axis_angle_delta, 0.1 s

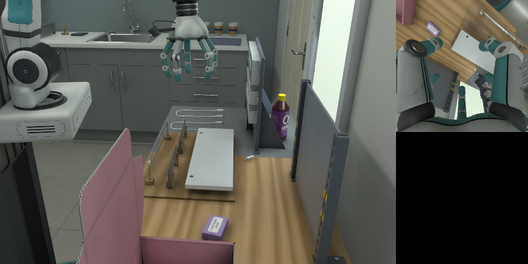R 493 -50 376, 5 -9 -99, 56 82 -5, 112, tips 0 -68 147, 60 -19 147, 36 50 147, -36 50 147, -60 -19 147. Base. Camera 406 -1040 628, 10 91 -40, 99 -11 0

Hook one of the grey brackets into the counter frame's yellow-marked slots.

position: 0.1 3.0 -1.9; rotation: -0.07 -0.20 -0.98 9.2; gripper: 9.4; thumb: 0.0 0.8 0.0; index: -1.1 0.3 0.0; middle: -0.6 -0.9 0.0; ring: 0.6 -0.9 0.0; little: 1.1 0.3 0.0
